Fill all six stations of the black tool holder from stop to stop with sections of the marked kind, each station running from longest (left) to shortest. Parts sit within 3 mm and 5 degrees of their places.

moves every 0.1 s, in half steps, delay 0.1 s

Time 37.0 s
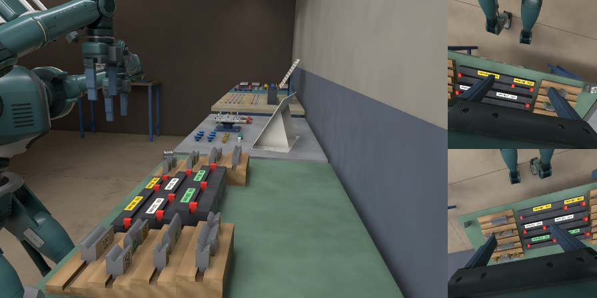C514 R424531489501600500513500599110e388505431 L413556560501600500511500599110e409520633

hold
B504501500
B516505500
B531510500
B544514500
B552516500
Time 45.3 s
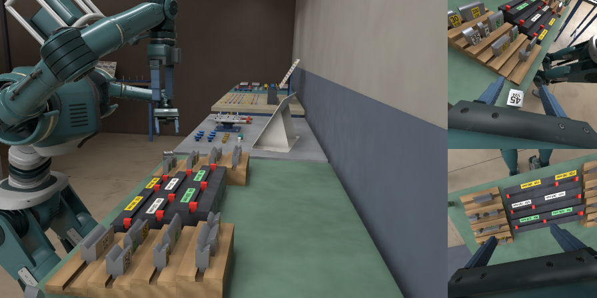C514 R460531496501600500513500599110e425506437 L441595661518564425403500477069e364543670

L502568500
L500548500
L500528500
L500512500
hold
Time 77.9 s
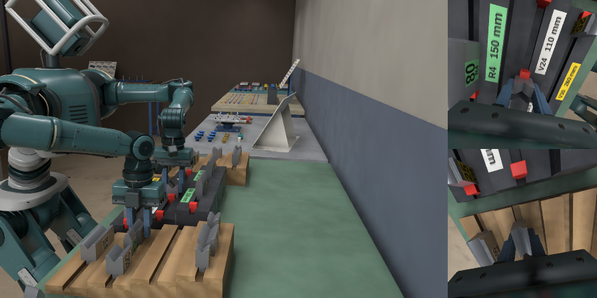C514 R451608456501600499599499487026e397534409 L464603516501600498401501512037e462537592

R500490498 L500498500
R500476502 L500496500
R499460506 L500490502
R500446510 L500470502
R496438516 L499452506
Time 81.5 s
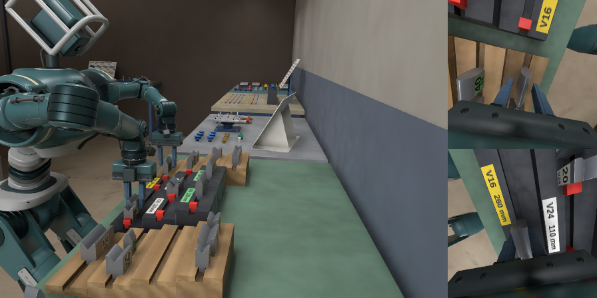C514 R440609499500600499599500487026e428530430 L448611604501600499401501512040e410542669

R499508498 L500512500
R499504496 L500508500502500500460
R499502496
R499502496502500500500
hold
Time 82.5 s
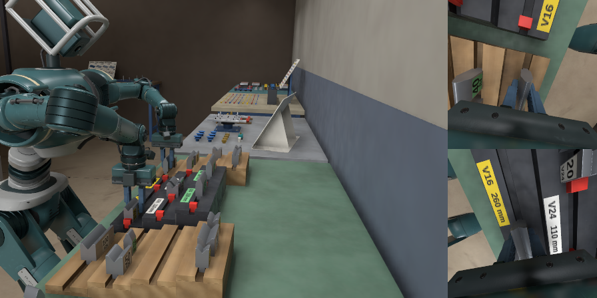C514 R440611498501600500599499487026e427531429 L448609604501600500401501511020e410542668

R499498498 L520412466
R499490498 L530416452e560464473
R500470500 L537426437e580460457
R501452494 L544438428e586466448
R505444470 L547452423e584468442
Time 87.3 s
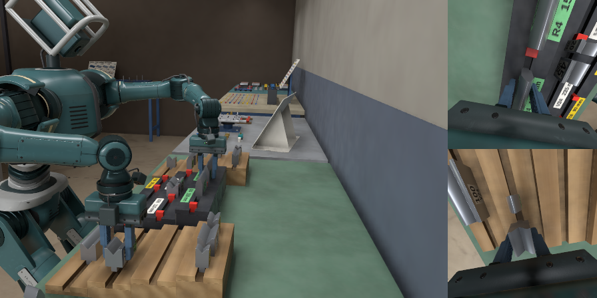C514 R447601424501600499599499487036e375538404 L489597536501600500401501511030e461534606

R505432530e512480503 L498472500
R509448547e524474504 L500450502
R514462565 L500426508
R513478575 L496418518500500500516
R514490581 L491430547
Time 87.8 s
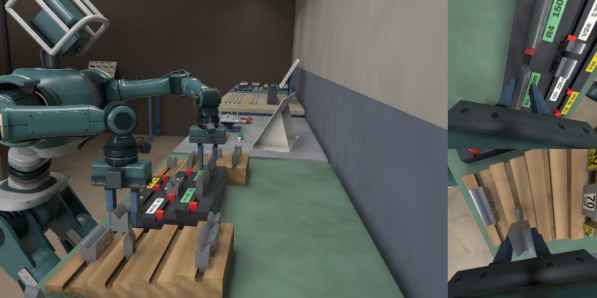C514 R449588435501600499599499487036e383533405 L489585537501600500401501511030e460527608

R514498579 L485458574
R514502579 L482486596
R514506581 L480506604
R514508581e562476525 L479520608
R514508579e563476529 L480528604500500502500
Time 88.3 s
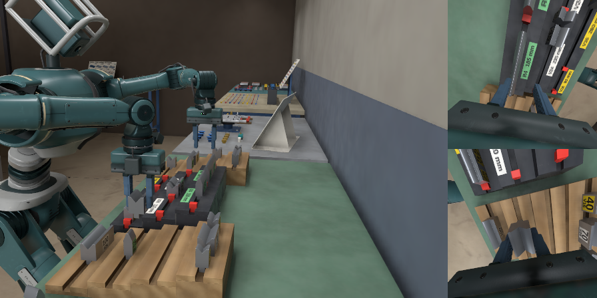C514 R453589456501600499599499487036e398528410 L485579559501600500401502511046e452527631

R514508579e567478536 L479532606
R514510579e565482538 L480532604
R514510579 L478530604
R514508579 L479532606500500500500
R514508579 L479532606
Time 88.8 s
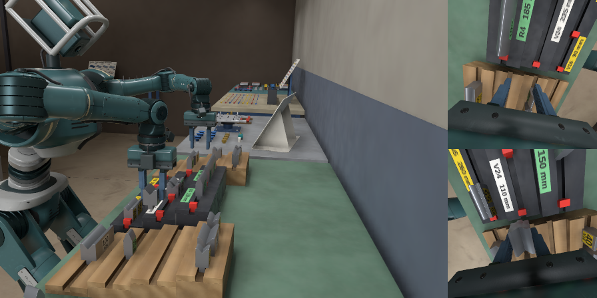C514 R458592477501600499599499487036e415523420 L480587587501600499401501511046e436533653

R513508577 L480532604e425514558
R513508575 L480530604
R512506571 L480528602
R511504558 L481528592
R508504545 L485524574
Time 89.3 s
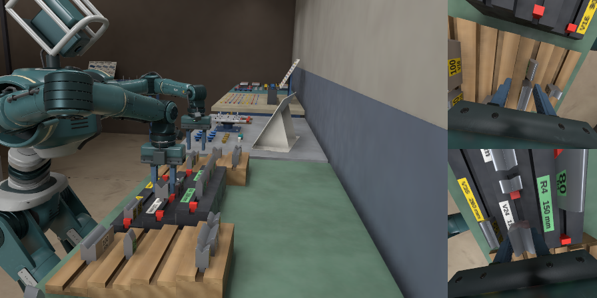C514 R461595495501600499599499487036e427523431 L475594612501600499401501511046e419537664

R505502530 L490516553
R502500519e512492519 L494510534
L496504516
hold
hold
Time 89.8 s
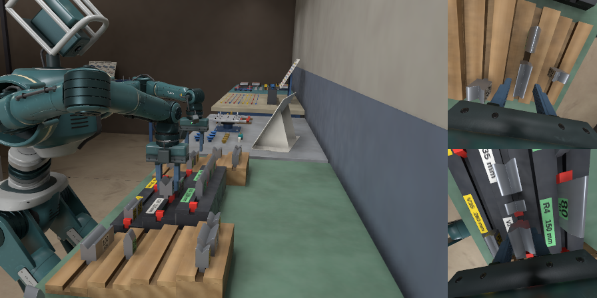C514 R462596502501600499599499487036e432522437 L473598625501600500401501511046e410539668

R500496500
hold
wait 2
R501504502 L502506500
R501510502 L502514499
R501516504 L502522499498502500500
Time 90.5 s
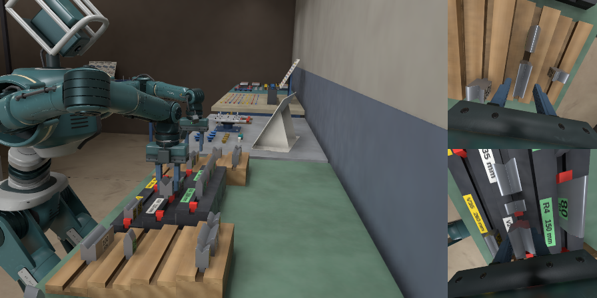C514 R462597503501600499599499487036e433523438 L473599625501600500401501511046e411539668

R501516504 L502528500
R501516502 L500532502500500498500
R500514500 L500530500
R498514500 L498524500
R500512502 L500518500
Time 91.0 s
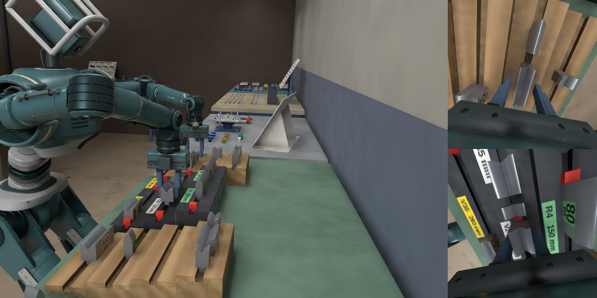C514 R463602503501600499599499487036e434526438 L473606624502600500401502512046e411541668

R501508504 L500510500
R501504504 L500506500500500500470
R501502504
R501502502
R500502502
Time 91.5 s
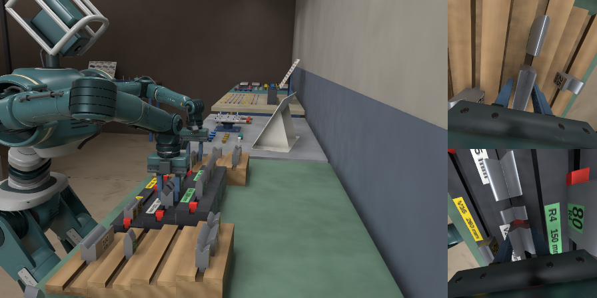C514 R463604504501600499599499487036e435527439 L473609624502600500401502512033e411541668

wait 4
L502500500
hold
hold
R500504502500500500514 L501486502
R500502502500500500510 L502468500
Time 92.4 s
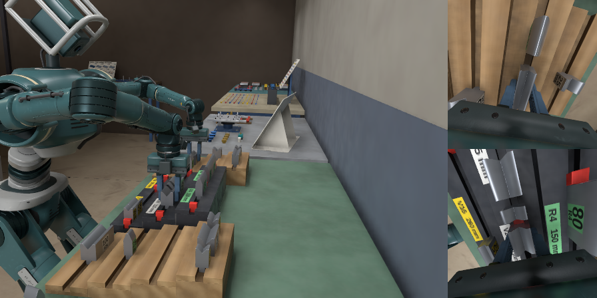C514 R463604504501600499599499487036e435527439 L473608624502600500401502512026e412541668

L502436499
R500498500 L497408493
R498496500 L492404471
R498492500 L486420447
R499478498 L478446419
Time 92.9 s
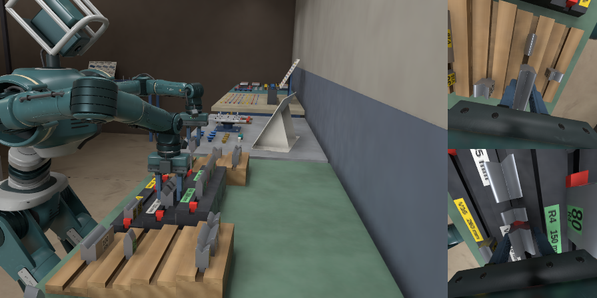C514 R463604504501600499599499487046e435527439 L472589619502600500401502512026e412538668

R501462496 L472472401e551478475
R500446492 L468492390e561478469
R494442480500498500494 L470502392e567480460
R490452455 L470512392e570484455
R487468431 L470516390
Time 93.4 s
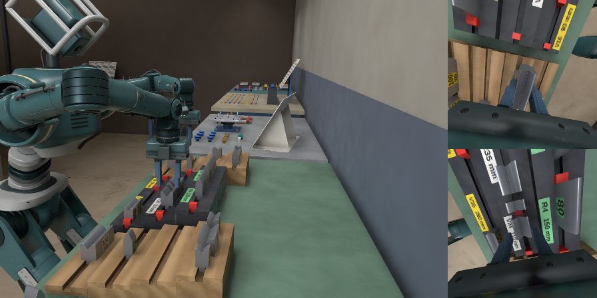C514 R462592501501600499599499488040e432522437 L465587595502600500401502512026e424534662

R483486416 L470516390
R482498411 L470516392
R482508410e436514442 L470518392
R482510410e432514447 L470518392
R483510408e428518448 L470518392
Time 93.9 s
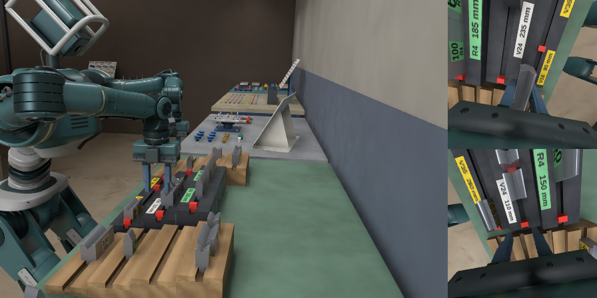C514 R457591477501600500599499488040e412524418 L456593563502600499401502512026e449532638

R482510410e428522454 L471516395
R482512410e429524461 L472516393
R482510410e430522467 L472516393
R482510411 L470516392
R483508414 L469516394
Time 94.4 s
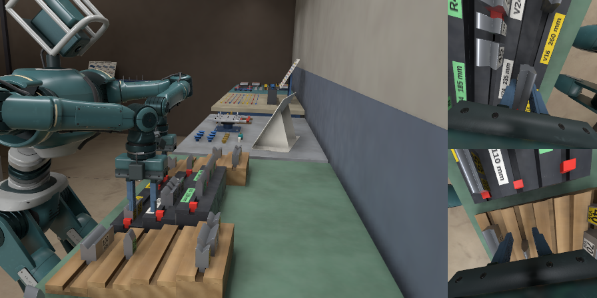C514 R452593453501600500599499488040e393530408 L447599534501600499401501512026e461534609

R484510426 L473514405e510510396
R489506442 L480510419e503504417
R493504461 L487506441e500506440
R495502476 L492502465500500502500e498502465
L497498485
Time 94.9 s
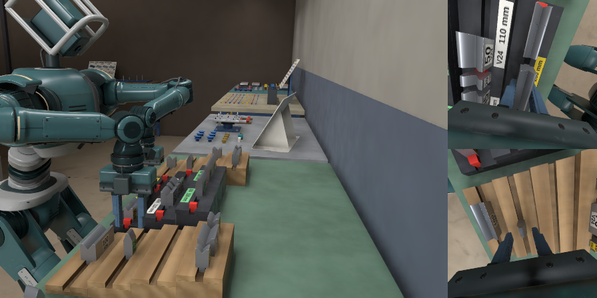C514 R450595440501600500599499488040e384534405 L442602516501600499401501512026e462536590

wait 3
R500500500
hold
hold
R498506500 L498504500500498500500
R498516500 L497512497
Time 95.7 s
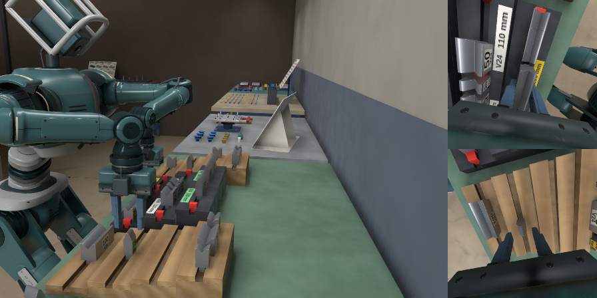C514 R450595439501600499599499488040e383534405 L442603515500600499401500512026e462536588

R498526500 L497518495502498500500
R498532500 L499518496
R500536502 L500518498
R500536502 L498516500
R500528500 L498512500
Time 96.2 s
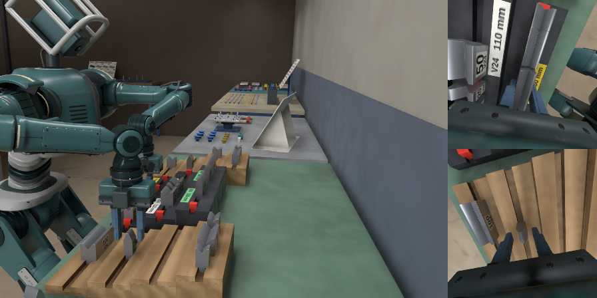C514 R449604439500600499599499488040e384536405 L442609514500600500401500510026e462540586

R500520500 L498508500
R500512500 L499508498
R500506500500500500460 L499504496
L499502496
L499502496
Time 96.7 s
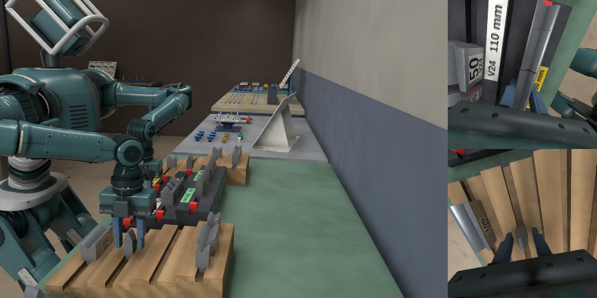C514 R449607439501600499599499488029e385536405 L442611514500600500401500511026e461541585

L499502498
hold
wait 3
L500504500502500500515
R500498500 L500504500502500500510
R500488500 L500502500
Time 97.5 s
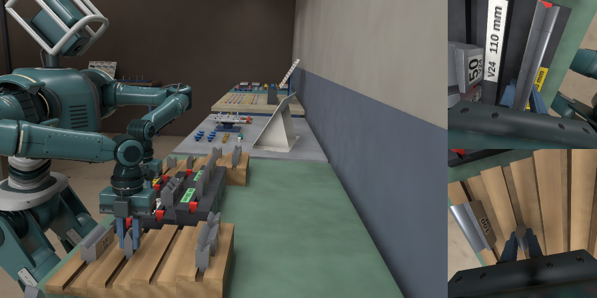C514 R449607439501600499599499488019e385536405 L441611513500600499401501511030e461541585

R500474502 L500498500
R504448509 L500496500
R508426516 L500492500
R515414532 L500472502
R521418550e540460513 L501452504
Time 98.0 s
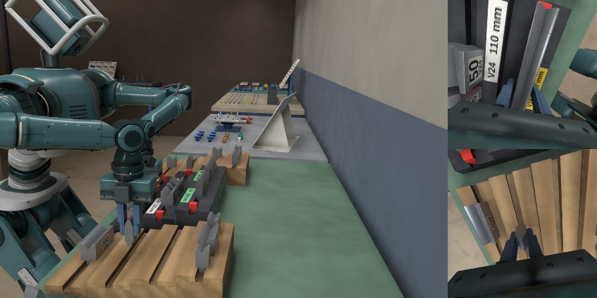C514 R450595441501600499599499488019e386533406 L441610513500600500401500511036e461540585

R528428566 L506438518
R534440576 L510434537500500500504
R538454585 L520448564
R541464590 L527470588
R542474592 L530486599
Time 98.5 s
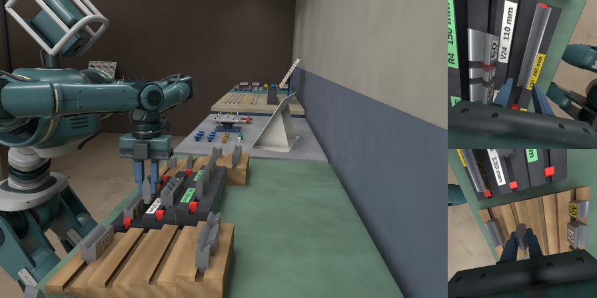C514 R459579460500600499599499488019e404522414 L445596523501600500401501511040e462533600

R542480594e576466555 L531494604500500500500
R540488594e572470560 L532500602
R542492594e571476566 L531502604500500500500
R541494596e569484572 L531502604
R541494596e565486575 L532502602
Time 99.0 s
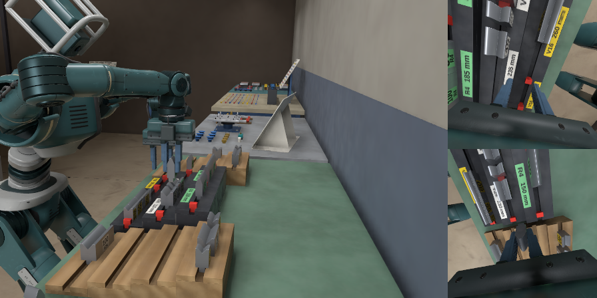C514 R470575485500600499599500488019e424515430 L453595550501600499401501511040e454533629

R542494594e559490580 L532502602
R542496592500502500500e555494583 L530502601500500500500
R542498594e550498586 L532502602
R542500594e543502586 L532500600
R537514587e538512583 L530500599
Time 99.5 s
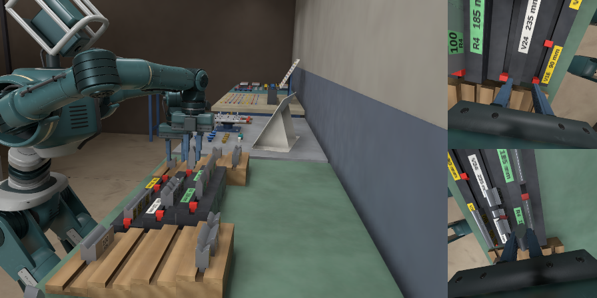C514 R480574507500600499599500487019e436514448 L461595575501600499401501511040e441535649

R534530576e532520573 L530500599
R522546546e522526546 L527502588
R511554521e514528520 L524500573
R503546505e507522504 L515500551
R500528500e502512499 L509500531
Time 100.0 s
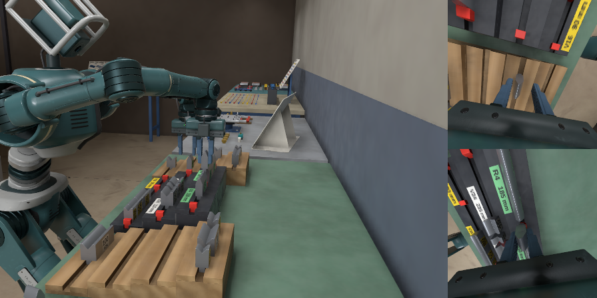C514 R487583523500600499599500487019e444520464 L469595599501600499401501511040e424537662

R499514498e501508496 L505500515
Re500502498
hold
hold
hold
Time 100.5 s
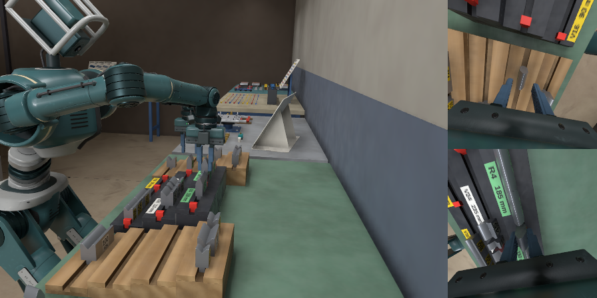C514 R487587523500600499599500487019e444521464 L470595604501600500401501511040e422537663

R501500506 L500508498500502500500
R500502510 L501518496
R500506510 L503530497498502500500
R501508506 L502536499
R501510504 L500540500
R500514502502498499500 L500540500
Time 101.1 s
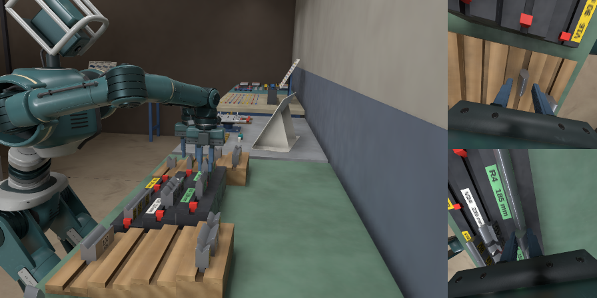C514 R488589525500600499599500487019e445522466 L471602603502600499401502512040e423539663

R500516502 L500532500
R500518502 L500522500
R500516502 L500512500
R500516502 L500508500500500500460
R500514502
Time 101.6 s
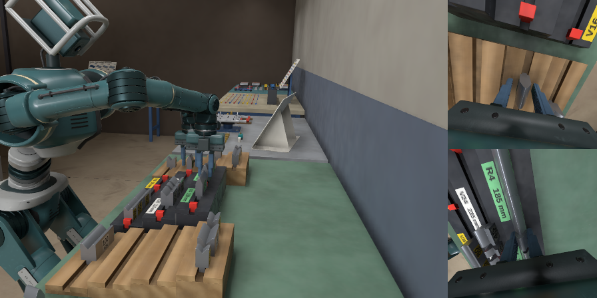C514 R488593525501600499599499488019e445525465 L471608603502600499401502512039e424541662

R500512502
R500506502
hold
hold
R500500502500500500515
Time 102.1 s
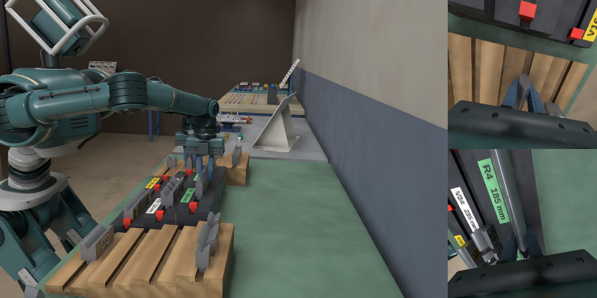C514 R488595525501600499599499488019e445525465 L471609603501600499401502512020e424541662

R500498502500500500510 L500498500
L500486500
R500498498 L500470498
R500496498 L500446492
R500490498 L503426480
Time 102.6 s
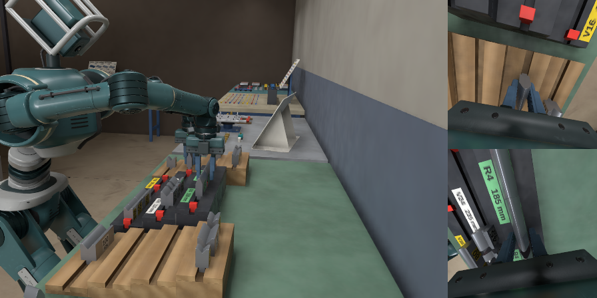C514 R488595525501600499599499488029e445525466 L471605603501600499401502512020e423540662

R500472500 L505426452e534470477
R499454496 L510438424e560466456
R501442480 L512454404
R504444458500500500526 L512468396
R504462431 L512478394
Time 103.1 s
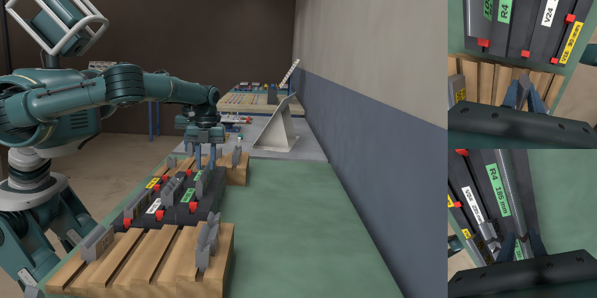C514 R488585522501600499599499488029e444521464 L472589585501600499401501512020e434534654

R505484409 L512480394
R507500393e470498425 L513480392
R507508391e467500429 L513478392
R506512395 L512478394
R506514395 L512478394
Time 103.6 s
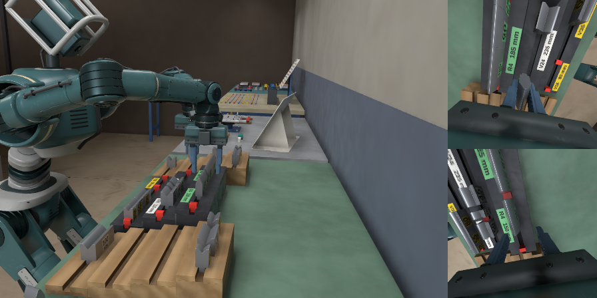C514 R489583497501600500599499488055e437519447 L475584557501600499401501512020e451529633

R507514393 L513478392e534480399
R507512393 L513478392
R507512393 L513480392
R506514395 L512480394
R508512395 L512480394
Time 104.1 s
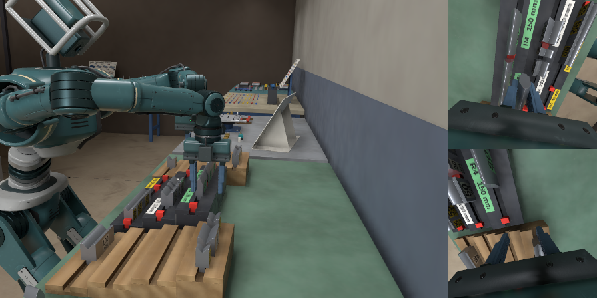C514 R491586466501600500599499488055e426524430 L479579526500600498401501512020e460525600

R508512397 L512478396
R507512393 L513480392
R505512399e476508478 L514488396
R506510411 L514506405
R506506423 L511524418
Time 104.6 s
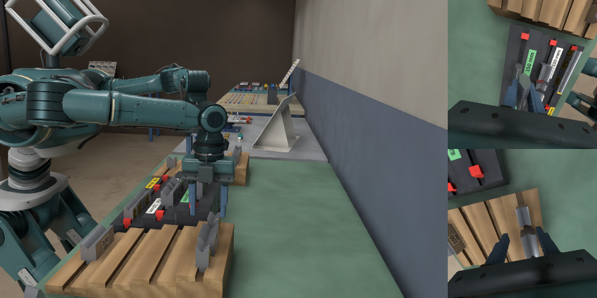C514 R492589442500600500599500488055e421527423 L481576501500600498401500512020e458525576

R503506445500500500500 L508546448
R503502470 L505558479
R503500488 L505552497
R501500496 L502534500
L500514500
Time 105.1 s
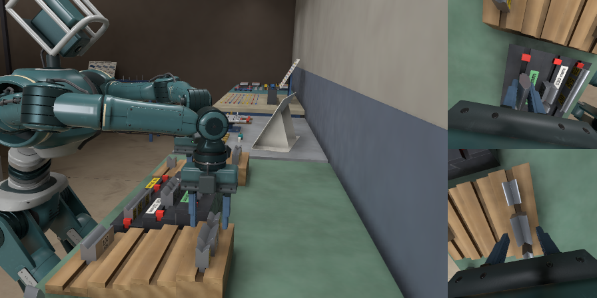C514 R493590432500600500599500488055e419529422 L482588491501600498401501512020e454533563

hold
L501498502
hold
hold
hold
R500506500 L501504502500498500500
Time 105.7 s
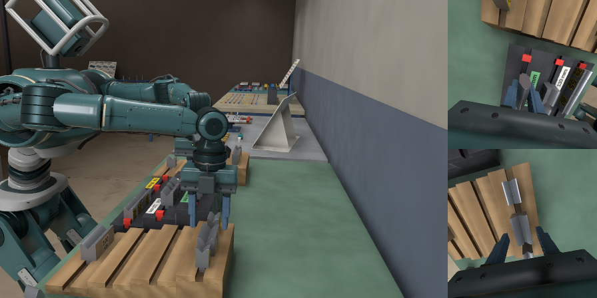C514 R493590432500600500599499488055e419529422 L483589491501600498401501512020e455533563

R498514500500502500500 L503512507
R498522500 L503518507501498502500
R498528500 L503520505
R500530500 L501520502
R500528500 L500518500
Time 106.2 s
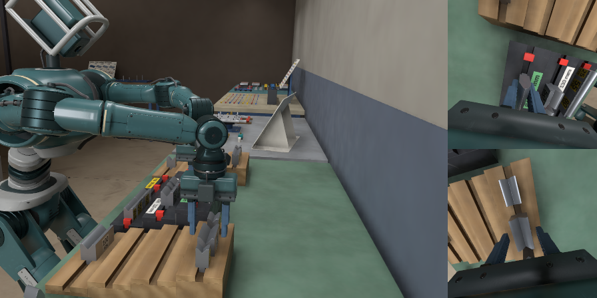C514 R493596432500600500599500487055e419530421 L483593492499600499401500511020e455535563

R500524502 L498514500
R500518500 L500512502
R500510500 L501508504
R500504500500500500470 L501504504
L499502504
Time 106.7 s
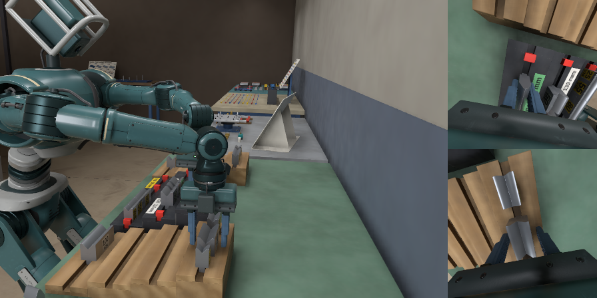C514 R493600432500600500599500487050e420533422 L483597493500600499401500511020e455538564

L499504504
R500500500
hold
hold
L500502502500500500515
L501500502500500500510
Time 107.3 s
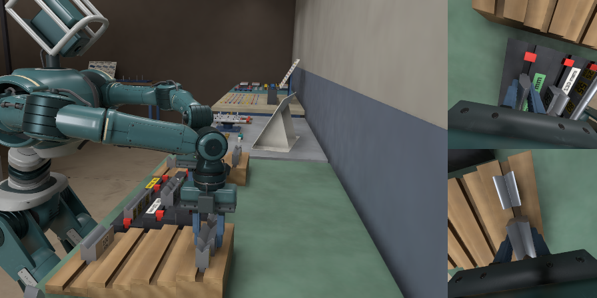C514 R493601432500600500599500487036e420533422 L483597493500600498401500511020e456538564

hold
L500498500
L498496500
R500498500 L498490500
R500488502 L500474500
